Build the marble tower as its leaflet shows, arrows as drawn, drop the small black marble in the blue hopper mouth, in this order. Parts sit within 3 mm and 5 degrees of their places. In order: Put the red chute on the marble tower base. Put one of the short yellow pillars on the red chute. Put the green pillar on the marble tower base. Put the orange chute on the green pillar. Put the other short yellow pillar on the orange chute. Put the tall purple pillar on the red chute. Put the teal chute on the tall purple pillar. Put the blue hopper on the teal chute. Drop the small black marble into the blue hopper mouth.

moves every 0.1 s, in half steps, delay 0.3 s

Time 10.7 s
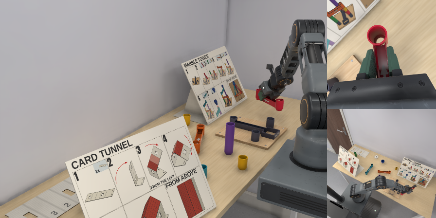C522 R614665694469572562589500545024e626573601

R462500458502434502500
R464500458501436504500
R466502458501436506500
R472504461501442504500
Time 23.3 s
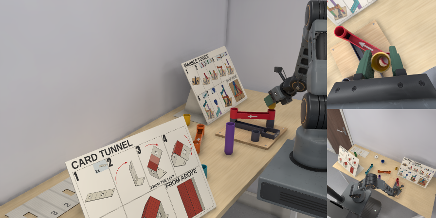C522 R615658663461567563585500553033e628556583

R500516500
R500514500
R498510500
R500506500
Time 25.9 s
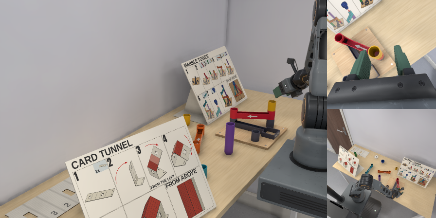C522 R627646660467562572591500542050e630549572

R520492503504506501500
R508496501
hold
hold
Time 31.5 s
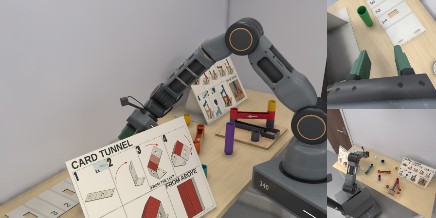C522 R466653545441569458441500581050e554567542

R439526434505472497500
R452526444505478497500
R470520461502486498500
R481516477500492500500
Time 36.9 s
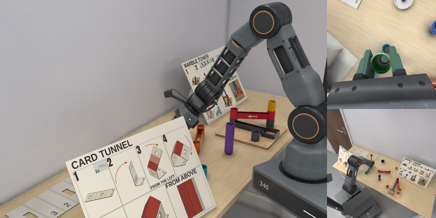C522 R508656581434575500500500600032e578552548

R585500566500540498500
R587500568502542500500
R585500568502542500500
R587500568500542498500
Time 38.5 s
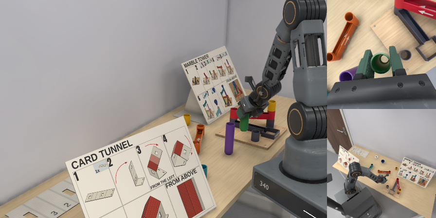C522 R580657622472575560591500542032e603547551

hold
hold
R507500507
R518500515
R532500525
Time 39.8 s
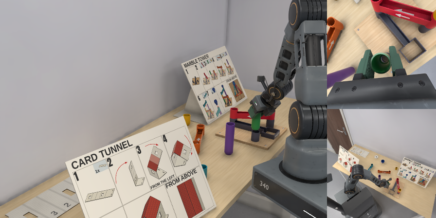C522 R593659631473575561591500541032e608550558

R500514500
R500510498
R500506500
hold
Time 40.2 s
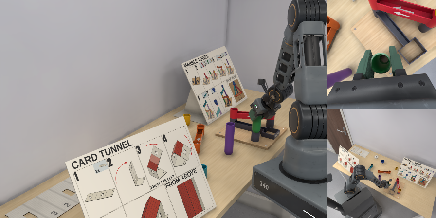C522 R593662631473575561591500541032e608551560

R500502500
hold
hold
R500502500500500500518
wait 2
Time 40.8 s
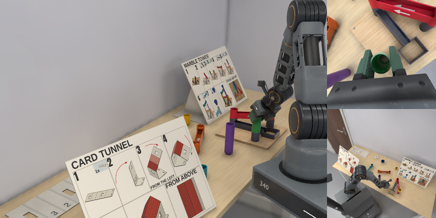C522 R594664631473575561591500540032e608552561

hold
hold
hold
R500496498
R501488496
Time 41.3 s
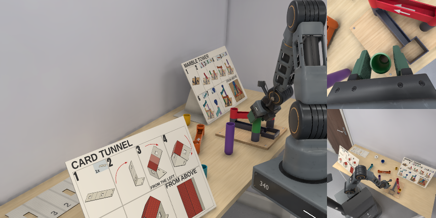C522 R594664631473575561591500540050e608552562

R503476494
R503462492
R500448490500498500500
R492440489500496500500
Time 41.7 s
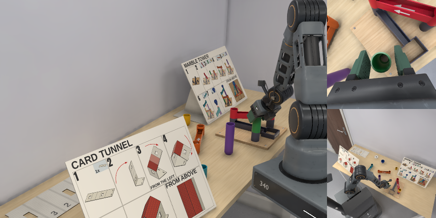C522 R594662630473575561591500541050e608550559

R473438492500494500497
R452440499500488500497
R433448502500484500500
R417456503498480500500
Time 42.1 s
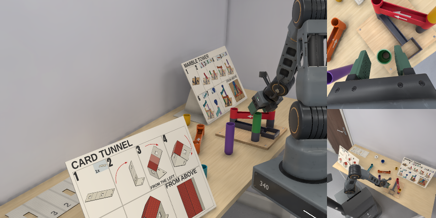C522 R592650628472575560591500543050e608545546

R406468504498478500500
R404480505500480502496
R406494508498488500495
R412506506496502497500
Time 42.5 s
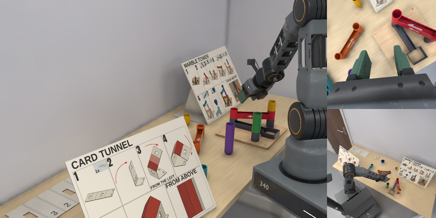C522 R576639628465575555584500554047e605543541

R422520506498520500500
R436536508501536504500
R448550508505548505500
R456560507506556503500
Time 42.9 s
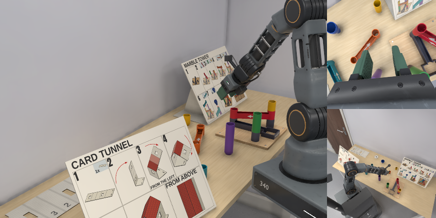C522 R556639629464577553582500557042e598546546

R461568506506558503500
R465572505508558501500
R469566505508552499500
R477560506508544499500
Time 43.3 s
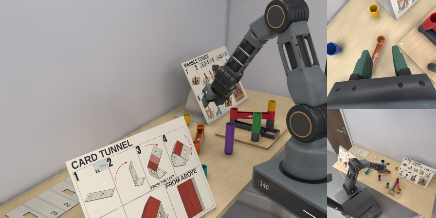C522 R544651631484574565598501522042e584553555

R485548508506530499500
R493532509504516499500
R497516506502508500500
hold
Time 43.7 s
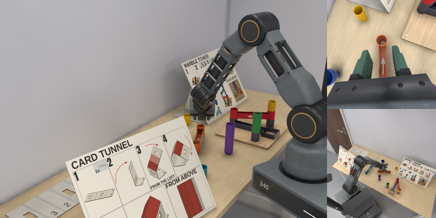C522 R538666633510570570599501485042e569565561

hold
hold
R502512502
R501528504
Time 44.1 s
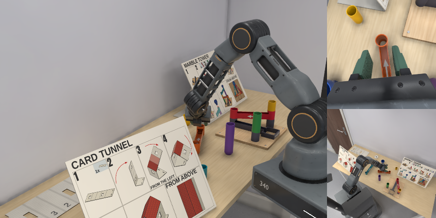C522 R537669633514570571598502480042e567567563

R503546509
R502556510
R503552507
R501540504
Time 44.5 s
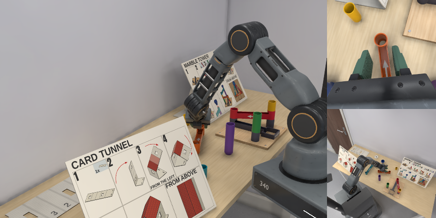C522 R537673634513570571598502480042e566569564

R500526502
R500514502
R500506500
hold
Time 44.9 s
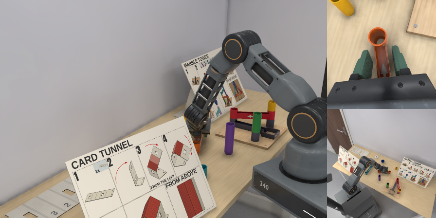C522 R538684636514570571598502479042e562578569

hold
R500500500500500500460
R500500500500500500460
R500500500500500500460
R500498500500500500464
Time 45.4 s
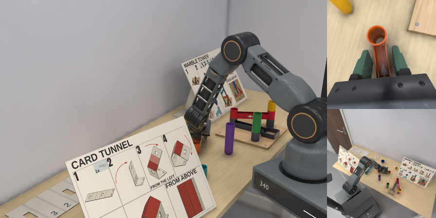C522 R538685636514570571598502480042e562578569

hold
hold
hold
hold
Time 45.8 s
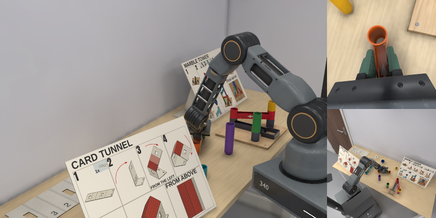C522 R538685636514570571598502480024e562578569

R500492500
R500484500
R508470501
R515456504500502500500
R531444509500506500500
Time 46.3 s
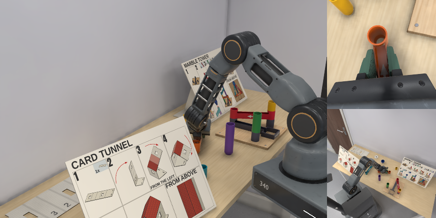C522 R538684636514569571598502480024e563578569

R546438513500510500500
R560436516500512500500
R570434519500512498500
R574436522500514498500
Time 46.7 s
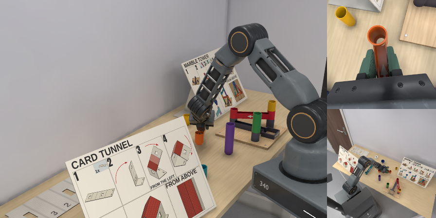C522 R545671638516569570597502476024e570568566

R574438522500514500500
R576444520500514500500
R580450521500516500500
R585462523500518500500
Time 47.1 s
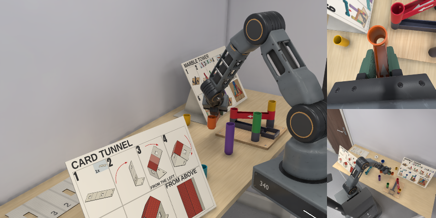C522 R561657643523569568594502467024e581559563

R591474524500518500500
R591482524500518498500
R591488524500520498500
R579494523500516500500
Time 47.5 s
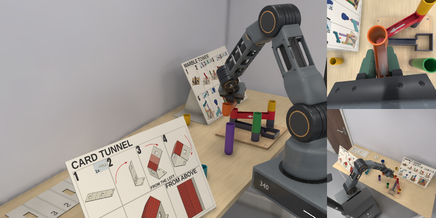C522 R580648648531569565589502455024e590554561

R564498518500512500500
R543500511500508500500
R523502506500506500500
R510500504
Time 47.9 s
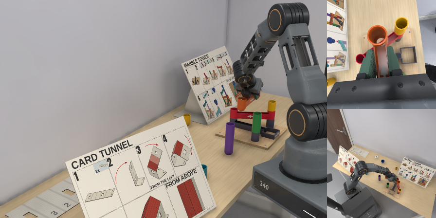C522 R596647652538569561584502445024e595554563

hold
hold
hold
hold
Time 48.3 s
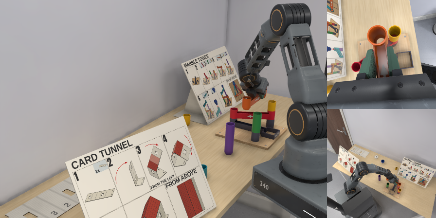C522 R601647654541569560582502442024e597555565

R512502500
R526502500
R542504503
R548506501
R540508500
R526510500
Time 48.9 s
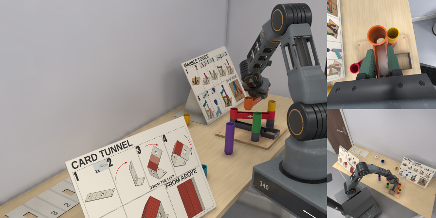C522 R605647654541569560582502442024e600555565

R510516500
R504518501
R502518500
R500514500
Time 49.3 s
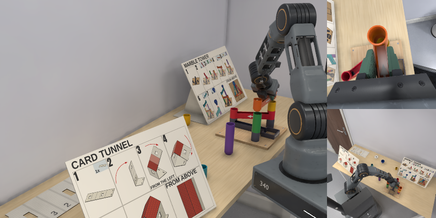C522 R613650654541569560582502442024e602555566

R498512500
R498508500
hold
hold
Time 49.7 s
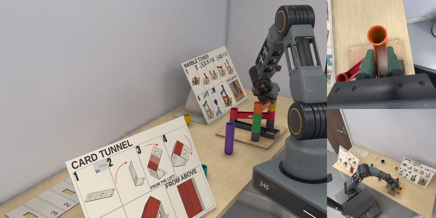C522 R613654654541569560582501442024e602557569

R500502500500500500518
hold
hold
hold
hold
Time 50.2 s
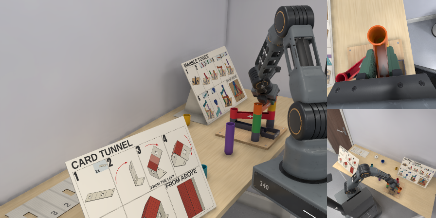C522 R613654654541569560582502442024e602557569

hold
R500496500
R500488500
R498476500
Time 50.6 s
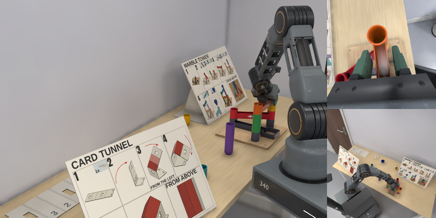C522 R613654654541569560582501442042e602557569

R494464499500498500500
R481458503500496500500
R463462506500492498500
R440472509500488498500
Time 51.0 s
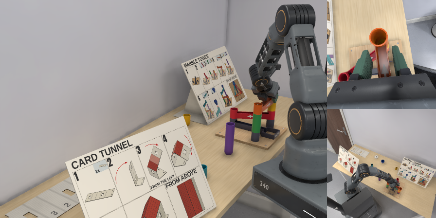C522 R612649654540569560582502443042e602555566

R417484513500484500500
R404494515502480500505
R398500516502480498500
R396502516502480498507
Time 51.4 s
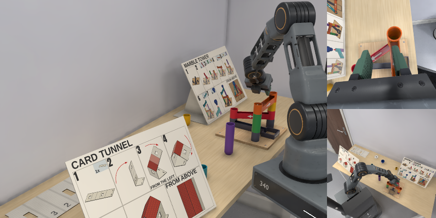C522 R602643656537569563586501449042e600553563

R399506515502480500500
R401514515502482500500
R405524513502482500500
R407536514502482500500
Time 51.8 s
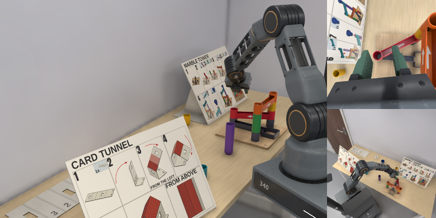C522 R576643660526567569593501464042e590557565

R411546514502484500500
R411554512504486501500
R411556512504486501500
R413554513502488500500
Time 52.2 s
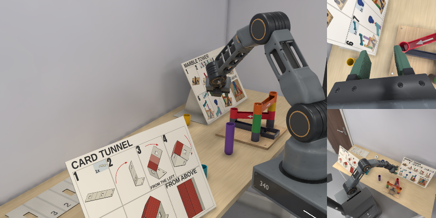C522 R556651663517566573597501476049e581564570

R415556513502488500500
R425554515502488500500
R439548515502492500500
R459538514502494500500
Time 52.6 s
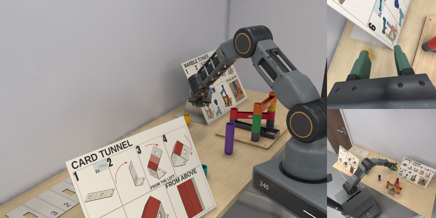C522 R536663665511565575599501485049e570577575

R476526512
R491514509
hold
hold
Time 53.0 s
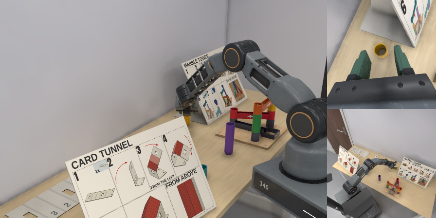C522 R526672668507564576599501490049e564588578

R502500500
hold
R501506504
R503514509
R503524517
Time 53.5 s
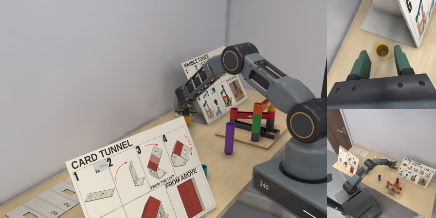C522 R526672669507564576600501490049e564589578

R504532527
R504538527
R503536523
R502524514
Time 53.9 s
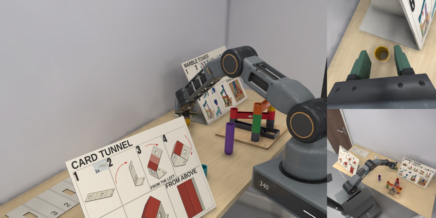C522 R526678673507564576600501490049e564595581

R501516508
hold
R500502500
hold
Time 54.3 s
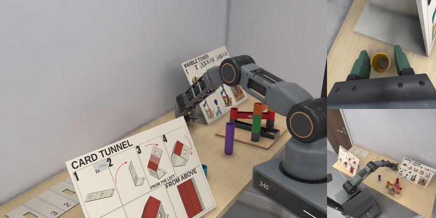C522 R527683676507564576600501490049e564601583

R500500500500500500460
R500500500500500500460
R500500500500500500460
R500500500500500500460
R500500500500500500466
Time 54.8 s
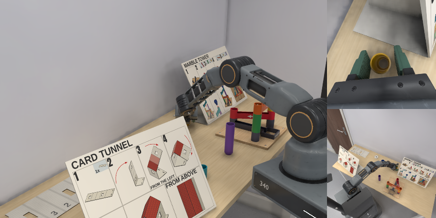C522 R527684676507564576600501490048e564602584

hold
hold
hold
R500492500
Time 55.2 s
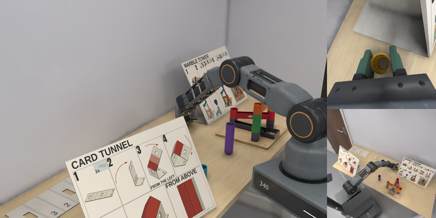C522 R527684676507564576600501490033e564602584

R500480498
R504466488
R510456475
R517446454
R526446437500498500500
R536446425
